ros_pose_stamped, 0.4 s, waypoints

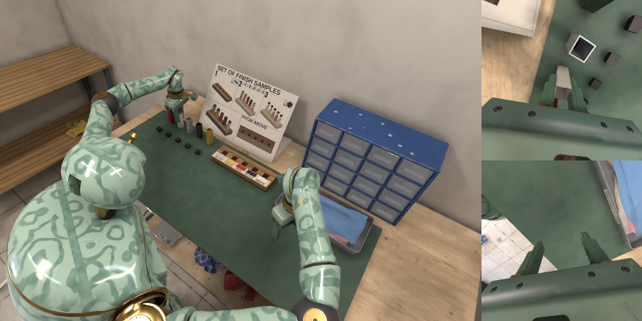R 505 -162 162, -1 0 -100, 100 0 -1, 66. L 486 585 68, 0 0 -100, -87 -50 -1, 20. Base. Camera 137 -433 884, 40 57 -72, 85 -53 5
right_pose: {position: {x: 0.5051, y: -0.1619, z: 0.1618}, orientation: {x: -0.709, y: -0.706, z: 0.001, w: 0.002}}
right_gripper: {position: 0.0663}
left_pose: {position: {x: 0.4860, y: 0.5854, z: 0.0676}, orientation: {x: -0.865, y: 0.502, z: -0.001, w: 0.003}}
left_gripper: {position: 0.0203}
base: {forward: 0.0000, left: 0.0000, turn_left: 0.000}

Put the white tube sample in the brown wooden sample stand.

left_pose: {position: {x: 0.4869, y: 0.5806, z: 0.1430}, orientation: {x: -0.865, y: 0.502, z: -0.001, w: 0.003}}
left_gripper: {position: 0.0140}
base: {forward: 0.0000, left: -0.0001, turn_left: 0.000}
